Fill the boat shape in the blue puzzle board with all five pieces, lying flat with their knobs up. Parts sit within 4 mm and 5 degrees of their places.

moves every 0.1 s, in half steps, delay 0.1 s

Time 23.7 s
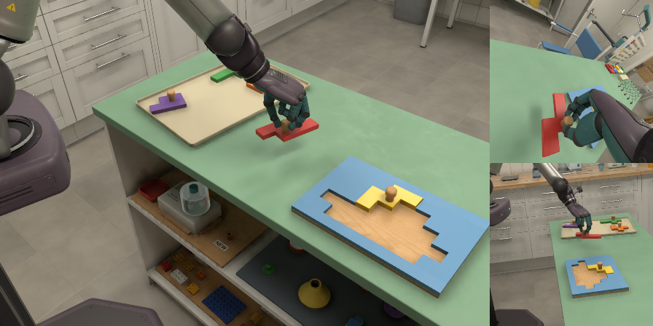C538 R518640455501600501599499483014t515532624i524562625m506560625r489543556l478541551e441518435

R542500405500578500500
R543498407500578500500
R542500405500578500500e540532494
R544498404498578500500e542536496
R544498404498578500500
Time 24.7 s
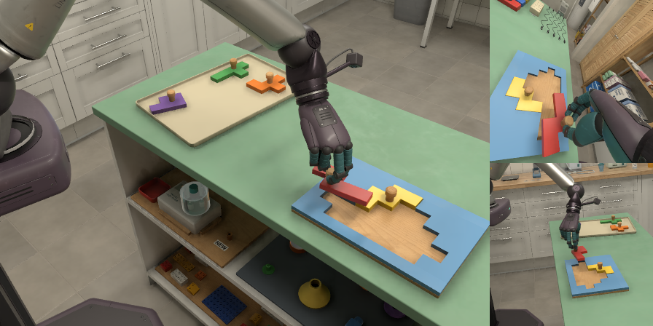C538 R536643417501600500531499405014t515532624i524562625m506560625r489543556l478541551e459534430

R506542484500512500500
R500532494
R500520498
hold
R498502500
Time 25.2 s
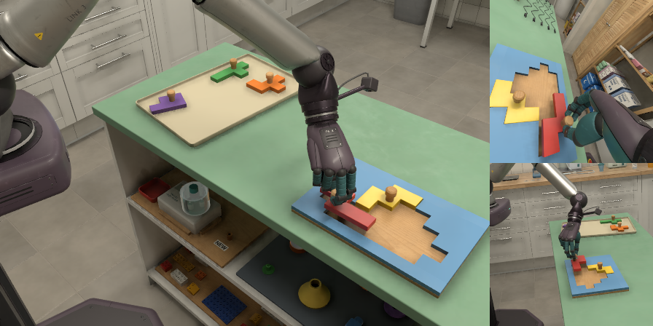C538 R537650414501600499523499403014t515532624i524562625m506560625r489543556l478541551e463539430

R498500500
hold
Rm501497499
hold
hold
hold
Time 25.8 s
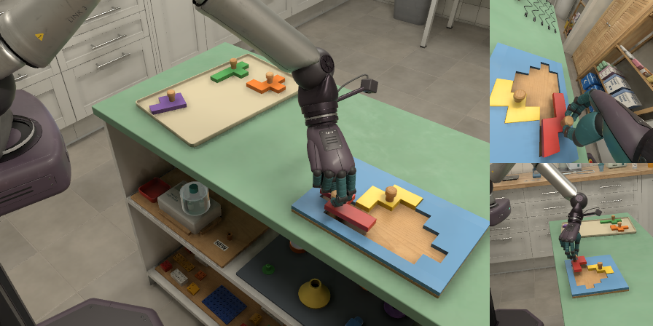C538 R538651414501600499524499403015t515532624i524562625m506560625r489543556l478541551e463540430

Rt501508498i499494498m500498499
hold
R498498500
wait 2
R498500499500502500500
R498502499501506498500
R498506499501508498500
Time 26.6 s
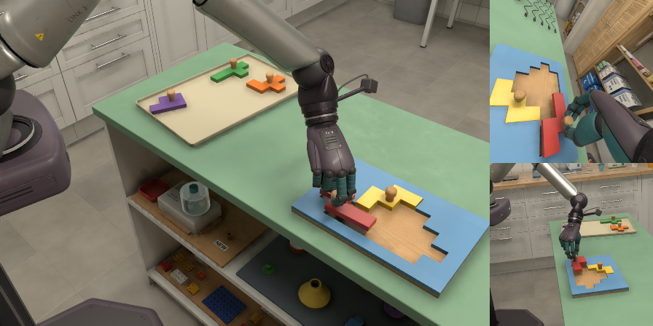C538 R537651414501600499523499403015t515531624i524562625m507561625r489543556l478541551e463540430

R498508499
R498510499
R498512499
R498512499
R498512500
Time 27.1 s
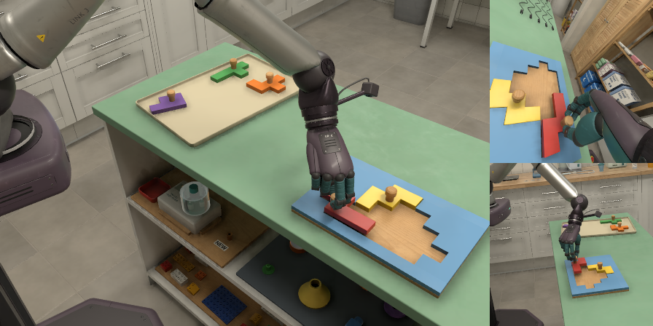C538 R537653414502600500520500402015t515531624i524562625m507561625r489543556l478541551e464541430

R496510501500502500500
R496510501
hold
R498504499
hold
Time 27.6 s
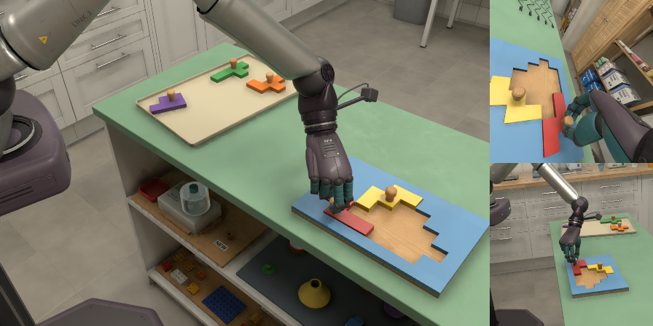C538 R537655415502600500519500402015t515531624i524562625m507561625r489543556l478541551e464543430

Rt502509498
hold
Rm500497499
Rt502508498i499495499
Rt501503500i499498500m500499500
R498498500t500499500i500501500m500501500e498502509
Rt500497500i500503500m500503500
Rt500495500i500505500m500505500
R500496500t500494500i500507500m500508500r500498503l500499503
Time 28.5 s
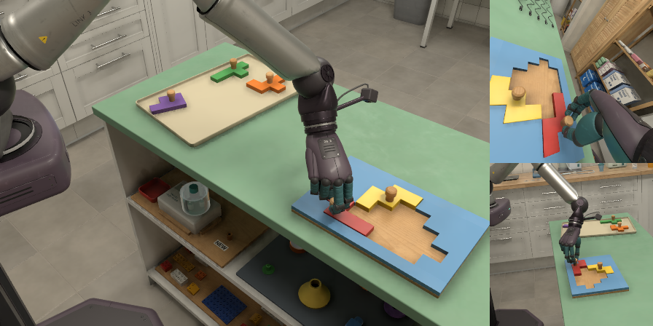C538 R537655415502600500519500402020t515529624i524564625m507563625r489543556l478541551e464543431

R500490498t500496500i500504500m500506500r500498506
R500478498m500503500r500499504l501497504
R496466499r500501505l501499504
R488456509500494500500r500501504l501499504
R477450524500488500500l500501503
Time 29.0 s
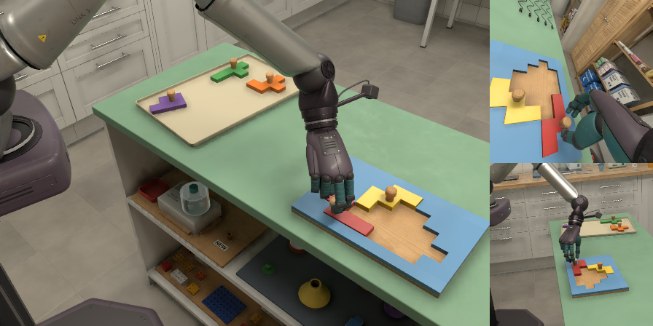C538 R537652415502600500519499402030t515524624i524569626m507569625r490541562l478539557e462540431

R460456547500476500500r500500502l500500502
R444464565500468500500
R428478582500458500500r500499501e440444533
R416490595500452500500e437448538
R410496601500448500500r500499501e438452540
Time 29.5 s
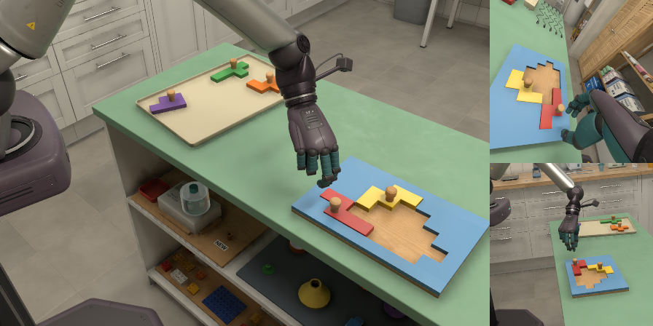C538 R527644427502600500540499408030t515524624i524569626m507569625r490541565l478539559e451528436

R408498603500448502500e439458536
R410498603500446502500
R410500603500446502500
R410500601500446500500
R408500601500448500500
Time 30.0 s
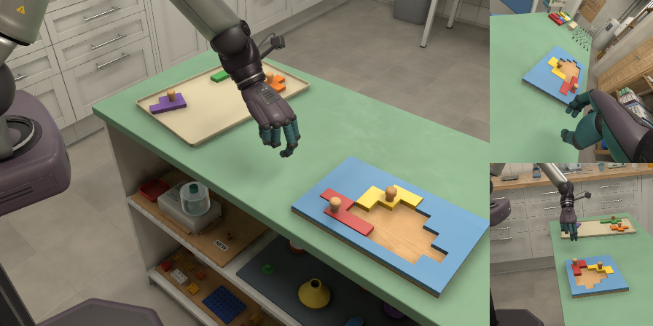C538 R508644449501600501572500431030t515524625i524569626m507569625r490540566l478539559e438520443

R408498601500448500500
R410498603500448502500e450482529
R410500603500446502500
R410500603500446500500
R410500601500446500500
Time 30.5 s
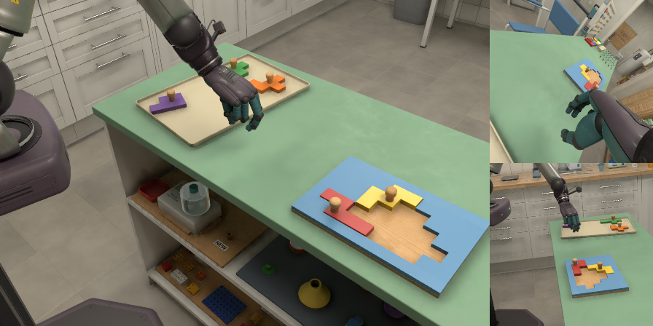C538 R490644469501600501592500460030t515524624i524569626m507569625r490540566l478539559e429516448

R410498601500448500500
R410498603500448502500
R410498603500448502500
R410500603500446500500
R410498601500446500500
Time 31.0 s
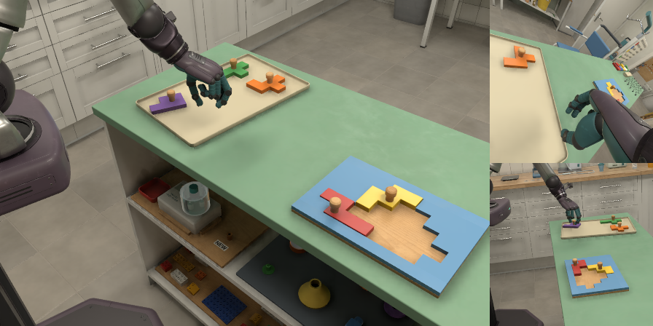C538 R469644494500600500600500502030t515524624i524569626m507569625r490540566l478539559e421515453

R410498601500446500500
R412498600500448500500
R418504593500452500500
R426510582500458500500e483516533
R443518562500466502500
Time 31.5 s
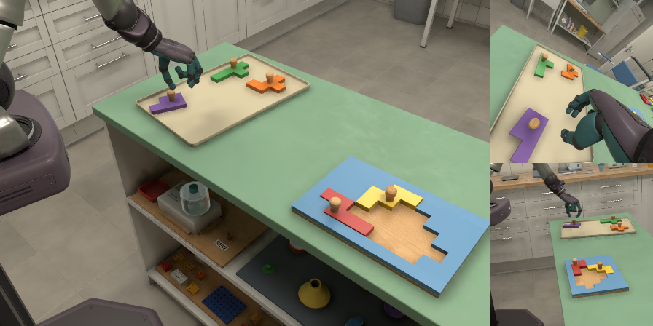C538 R452644514501600499593500537030t515524625i524569626m507569625r490540566l478539559e417516457

R459522543502476501500
R479518522
R490512509502494500500
hold
R500502498
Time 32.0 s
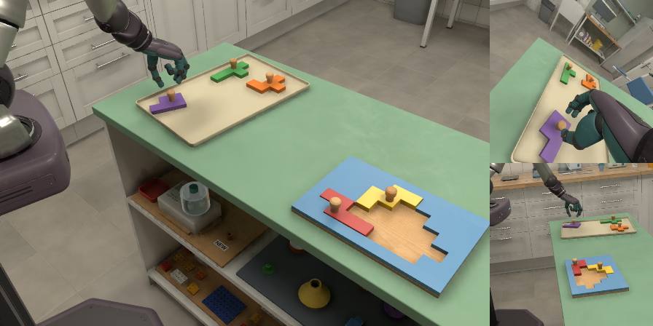C538 R444648523500600500585500552030t515524625i524569626m507569625r490540566l478539559e416520463

hold
hold
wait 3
R501498496
hold
hold
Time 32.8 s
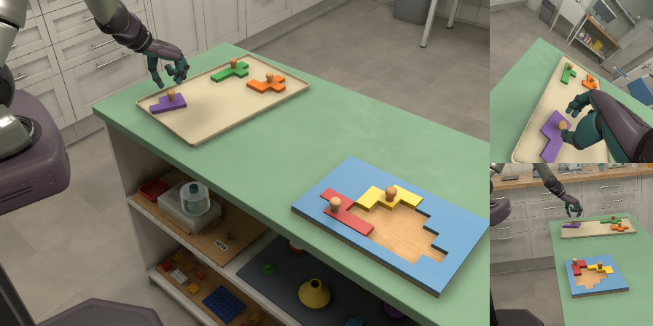C538 R444649523500600500585500552030t515524625i524569626m507569625r490540566l478539559e416520463

hold
R499510494
R500522494
R500534494
R501536496t500505500i499494500m500495500
R499530496
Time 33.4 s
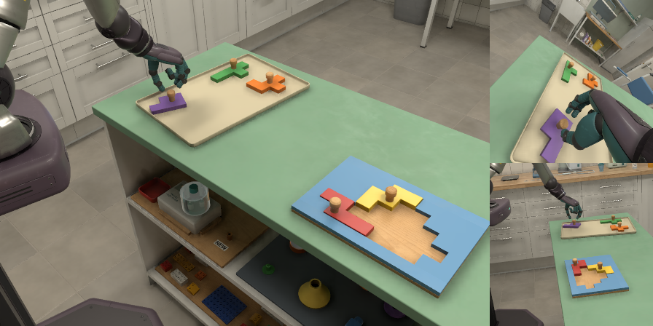C538 R444652523500600500585500552030t515524625i524569626m507569625r490540566l478539559e417522465

R500518498t500505500i500494500m500495500
R500508498t500505500i500494500m500495500
R500502498i500494500m500495500
Rt500499500i500499500m500495500
Rt500503499i500497499m500499500
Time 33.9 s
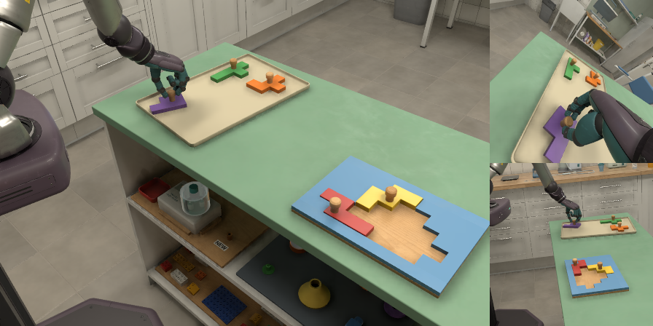C538 R444656523500600500585500552017t515530625i524561626m507562625r490540566l478539559e418525468

Rt500508498i499496498m500499499r500500499
R500498498t501512497i499495498m499498498r500500497l501500497
R500490498
R500476498t501509498i499494499m500497499r500500497
R500458498r500500497l501501498
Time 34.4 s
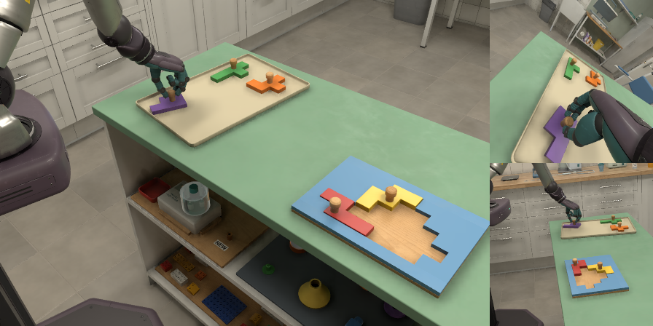C538 R444655523500600500585500552015t515531624i524561626m506561625r490540563l479539557e418524467

R499442496t501509498l501501498
R499436496m500496499r500500497l501501498
R499440496i499494498l500500498
R500460498t502510497r500501497l500500498
R500478498l500500498
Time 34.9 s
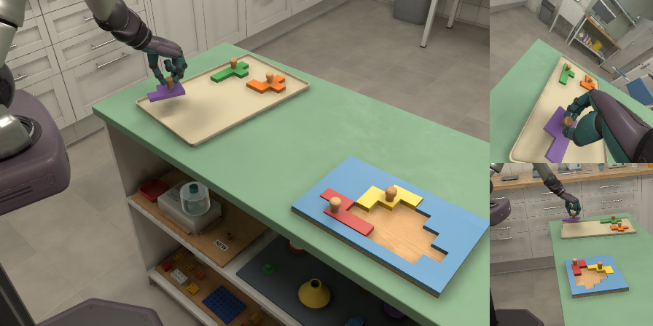C538 R444645523500600500585499552015t515531625i524561626m506561625r490540560l479540554e415518460

R500492498
Ri498493498r500501498l500501499
hold
Rm500496498r500501499l500501499
R506492490500502500500t501511497r500501499l500501499
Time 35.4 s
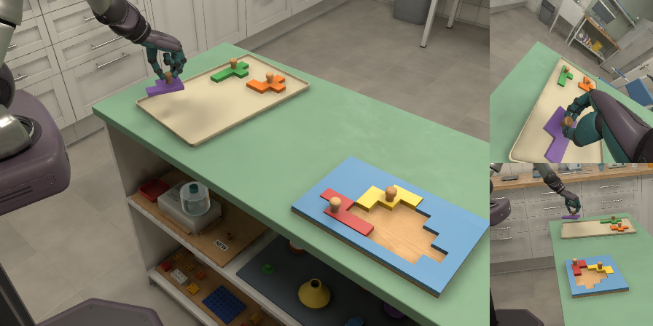C538 R444643523500600500585500552015t515531624i524561626m506561625r490541557l478541552e415516459

R518480481500504500500
R536474464500510500500r499501499
R559480446500514500500
R577490429500520500500
R590498416500522500500
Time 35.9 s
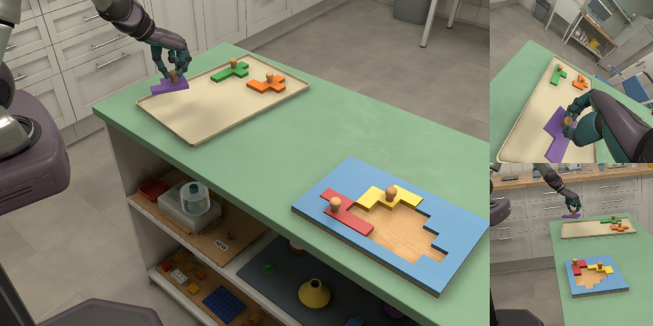C538 R449639518500600500588500548015t515531624i524561626m507561625r490543556l478542551e415514455

R599498407500526500500
R602498405500526500500
R604498404500528500500
R604498404501528498500
R603498402501528498500
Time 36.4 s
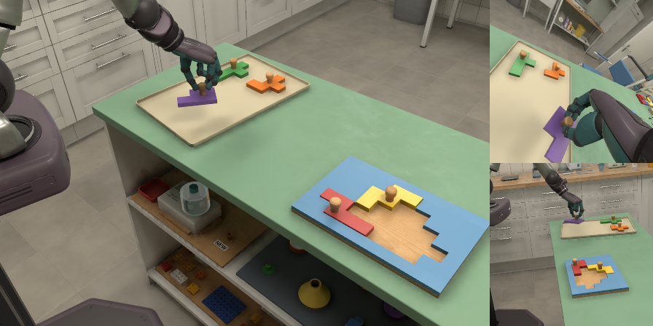C538 R473639498500600500596500529015t515531624i524561626m507561625r489543556l478542551e422513447

R603498402500526498500
R604498404500526500500
R604498404500526500500
R603498402500528498500
R604498404500528498500
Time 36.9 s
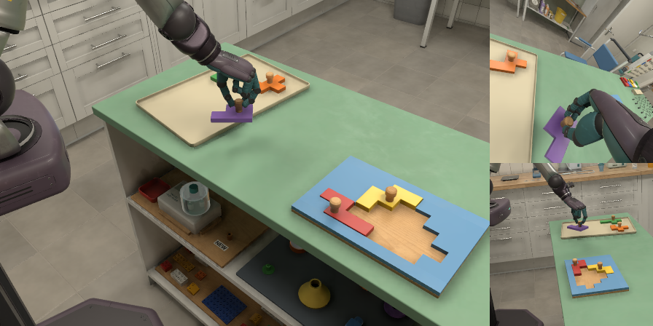C538 R495639477501600500600499510015t515531624i524561626m507561625r489543556l478542551e429514443

R602498405500526498500
R602498405501526498500
R604498404501526498500
R604498404500528498500
R604498404500528500500
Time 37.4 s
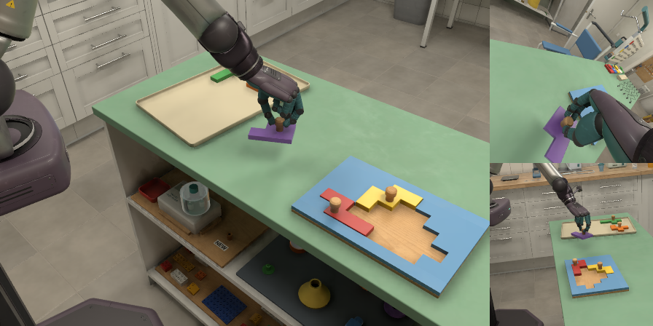C538 R515639459502600500600498492015t515531624i524561626m507561625r489543556l478542551e438517438

R602498405500528500500e560532450
R602498405501526498500e557536449
R602498405500526498500e557540449
R602498405500526498500e557546447
R604498404500528498500e557552447
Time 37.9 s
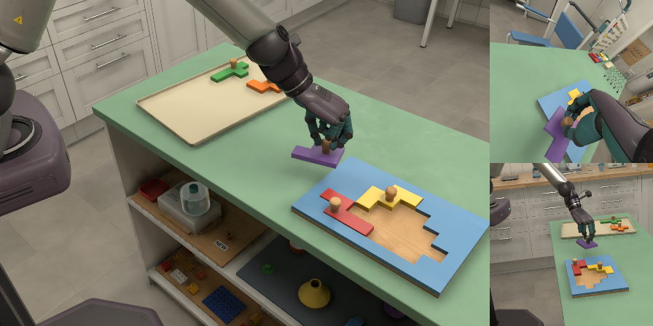C538 R540639437502600500595498470015t515531624i524561626m507561625r489543556l478542551e453526424

R602498406500526498500e555558449
R602498406500526498500e555564449
R597502410500526498500t502512497i499492497e553568456
R587512419501524498500e551574465
R570526433501520498500e546574476
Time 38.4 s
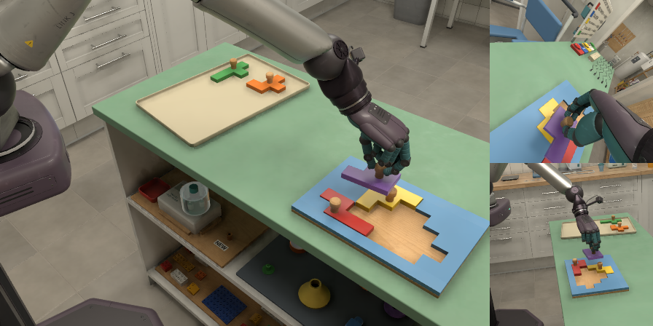C538 R560640419502600499589498454015t515531624i524560626m507561625r489543556l478542551e463537415

R550540453500514498500m499496498e540570486
R532544469e530556495
R515540486e521542501
R505530495e512526505
R500518498e508516506
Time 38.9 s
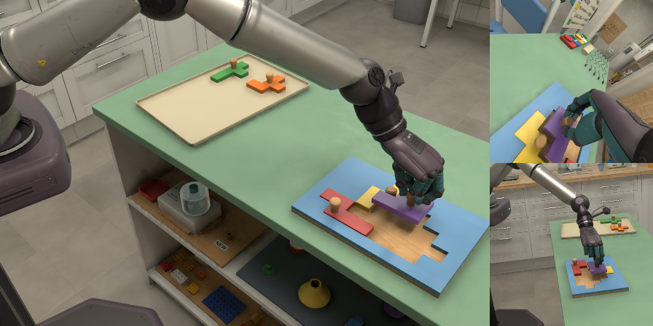C538 R572648409503600499584497445014t515531624i524560626m506560625r489543556l478542551e471551412

R498510500
hold
hold
hold
hold
hold
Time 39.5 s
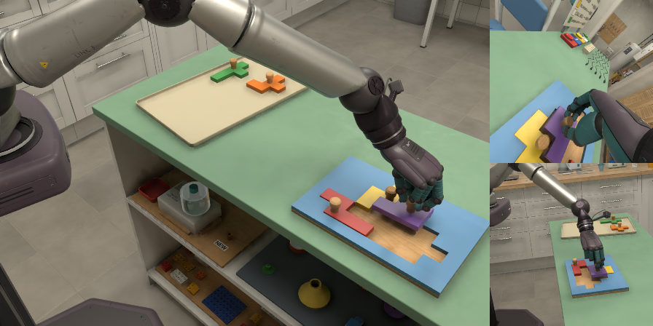C538 R572650409503600499584497445014t515531624i524560626m506560625r489543556l478542551e471552412

R496498501
R495498503
hold
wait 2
R498498499502502501500
R498500500
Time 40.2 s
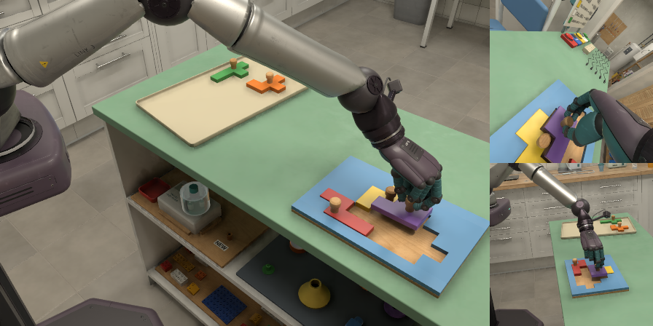C538 R571650409503600499584497445014t515531624i524560626m506560625r489543556l478542551e471551413

R499502502505500503500
R499504502
R498508500
R496510499
R496512501
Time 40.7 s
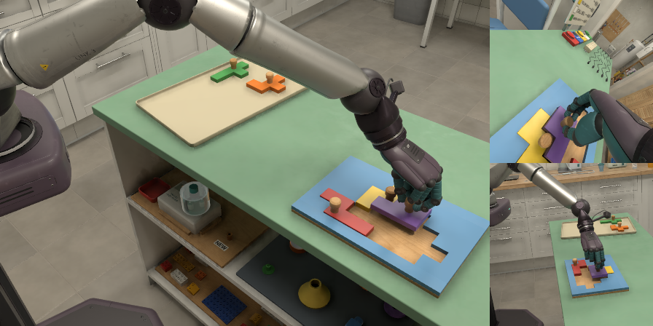C538 R572652410501600501584499445014t515531624i524560626m506560625r489543556l478542551e471552411

R498512500502502500500
R499512502
R499510502
R499508502
R498504500
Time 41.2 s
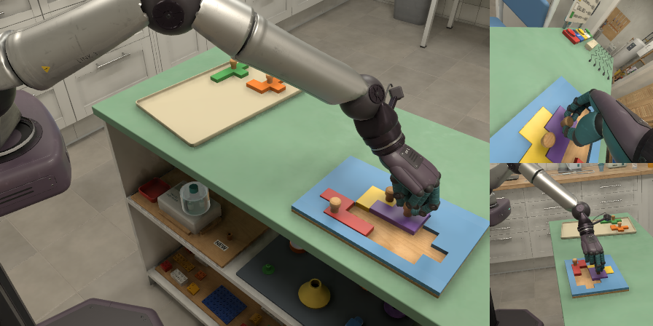C538 R572655410501600502583500444014t515531624i524560626m506560625r489543556l478542551e472555412

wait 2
Rt501509497i498494498m500498499
R498498500t500503500i499498500m500499500
Rt500499500i500501500m500501500
R498496500t500497500i501503500m500503500
R498494500t500495500i500505500m500505500
R498490499t500493499i500509499m500508500r500499504l501498504
R498478499t500496500i499506500r500499503l500499503
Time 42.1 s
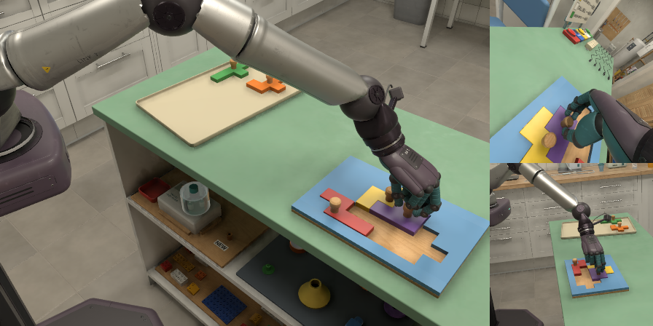C538 R572654410501600502583500444026t515525625i524566626m506566625r490542557l478541551e472554411

R496464501t500499500r500498506l501498506
R491452515500496500500l500499503
R481450530500492500500l500500503
R466456556498486500500m501500501r500500502l500500502e477450522
R453466578498480500500r500500502e473448533
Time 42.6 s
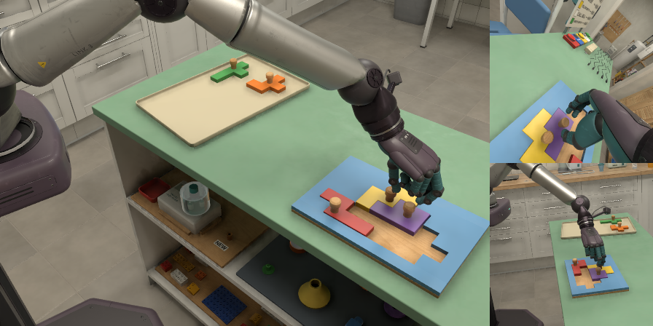C538 R570647413502600502585500447031t515524625i524570626m506570625r490540563l478540557e470550411

R444480598500474500500r500500502e471450542
R437490611500470500500r500500502l501500501
R432496616500468502500l501500501
R431498618500468502500
R431498618500468500500e471468548
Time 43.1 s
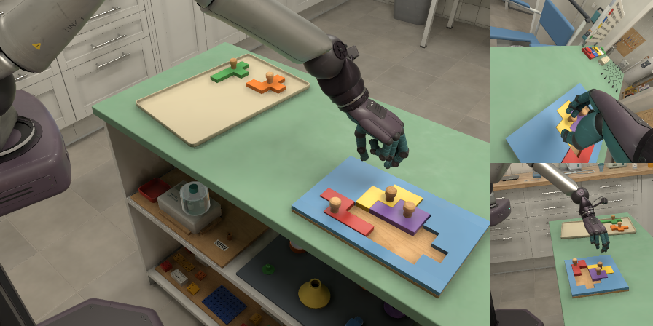C538 R556644437501600501594500467031t515524625i524570626m507570626r490540565l479539559e463537421

R431498620500468500500e470472553
R431498620500468500500e472476552
R431498618500468500500e473482548
R431500618500468502500e474484546
R431498618500468500500e476488543
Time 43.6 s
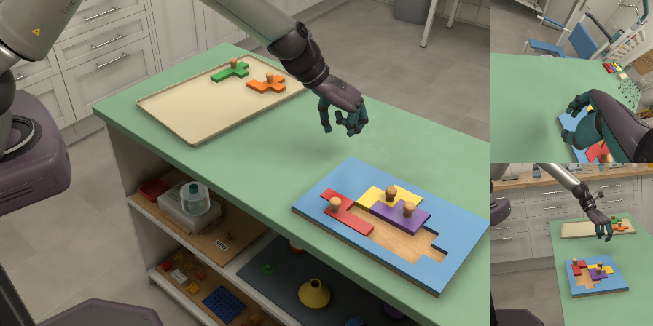C538 R542644463501600501600500490031t515524625i524570626m507570626r490540566l479539559e456532432

R431498620500468500500e480492542
R431500618500468500500e479494540
R433498620500468500500e481498540
R432498618500468502500e483502539
R431498618500468500500e486504536
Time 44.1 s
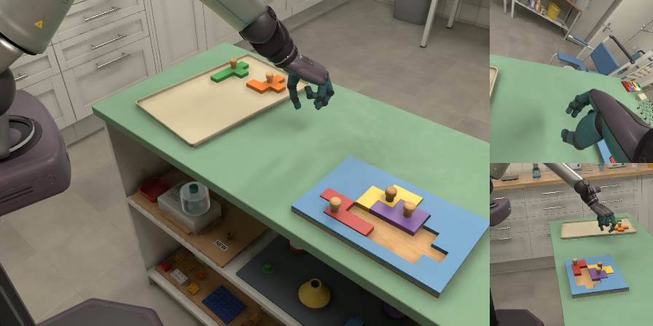C538 R528644489500600501599500514031t515524625i524570626m507570626r490540566l479539559e451530441

R431498618500468500500e488508536
R432500618500468500500e491512537
R432498618500468500500e493516537
R432498618500468500500e495518536
R431498618500468500500e497522536
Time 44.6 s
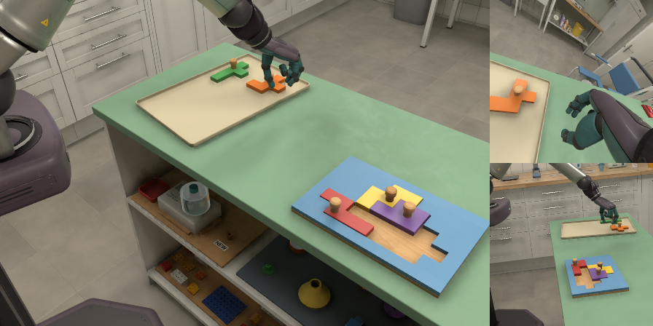C538 R513644515500600500593500537031t515524625i524570626m507570626r490540566l479539559e449532449

R432500616500468500500e499526537
R432498616500468500500e501530537
R432498618500468500500e503536538
R432498618500468500500e504542540
R432498618502468500500e504546542
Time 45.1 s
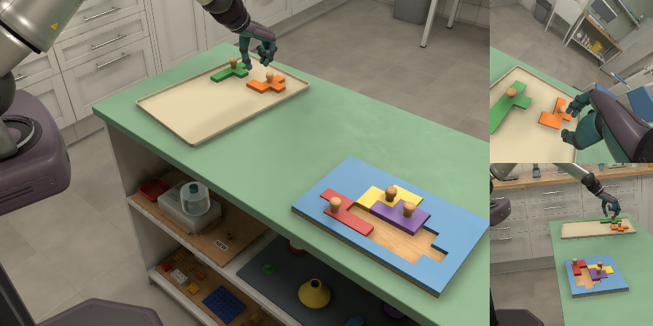C538 R500644538500600500583500556031t515524625i524570626m507570626r490540566l479539559e449537455

R433500613502468500500e502550543
R438504606502470500500e502554543
R445512592500474500500e500556543
R460518570500480500500e499550537
R470522547500486500500
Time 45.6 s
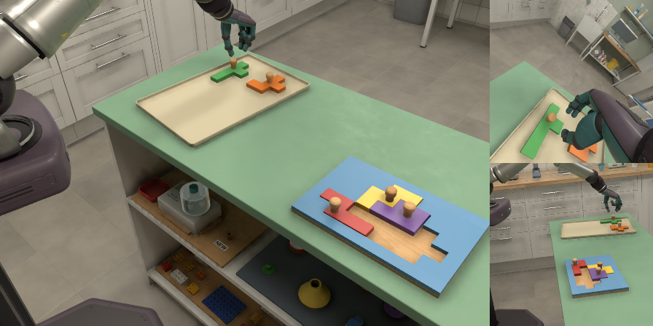C538 R486646563500600499568501574031t515524625i524570626m507570626r490540566l479539559e449550466

R485518524
R492512510
hold
hold
hold
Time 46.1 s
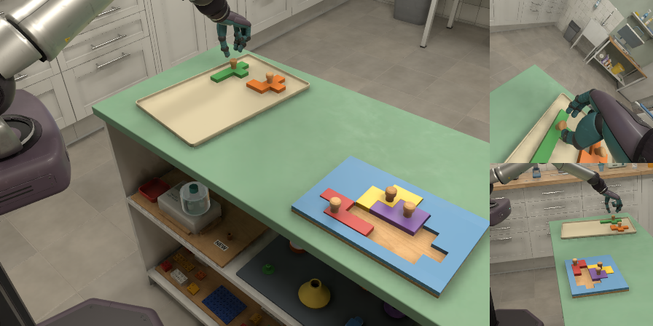C538 R484649566500600499565500576031t515524625i524570626m507570626r490540566l479539559e449553469

hold
hold
R499498494
R500498494
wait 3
R501510496
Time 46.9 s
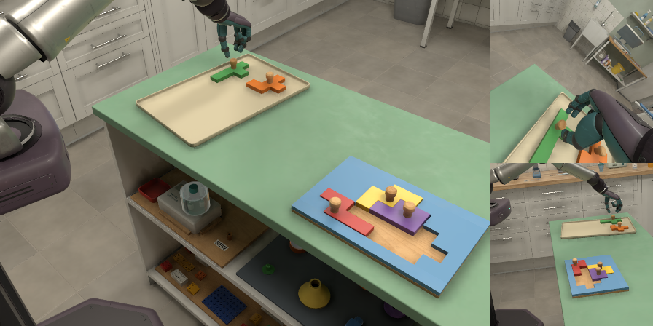C538 R485649566500600499565500576031t515524625i524570626m507570626r490540566l479539559e449553468

R500520494
R500532494
R501534496t500506500i500493500m500494500
R499528496502500501500
R499520496t500505500i500493500m500494500
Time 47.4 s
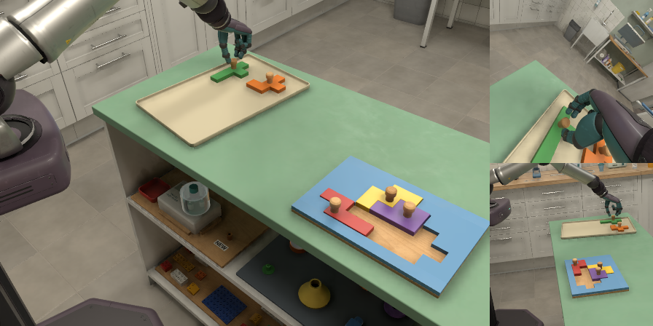C538 R485655565500600500565500576022t515528625i524565626m507565626r490540566l479539559e449556469

Rt500505500i500493500m500494500
Ri500498500m500494500
Rt500499500i500499499m500494500
Rt501505499i499494499m499498499
Rt501510497i499492498m499497497r500500499l500500499
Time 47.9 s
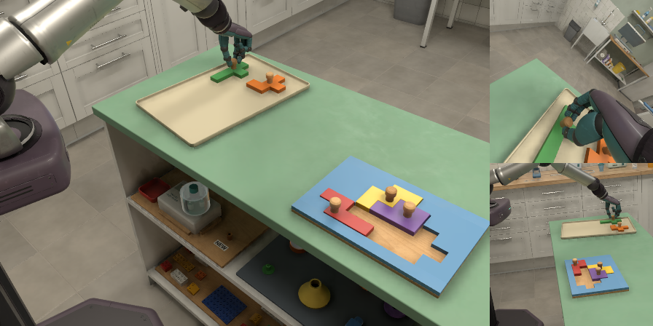C538 R485656565499600500565500576017t515529625i524562626m507559627r490540566l479539559e450557470

R500498498t501512497r500500497l500500497
R500488498
R500476498r500500497l501501497
R500456498r500500497
R499442496
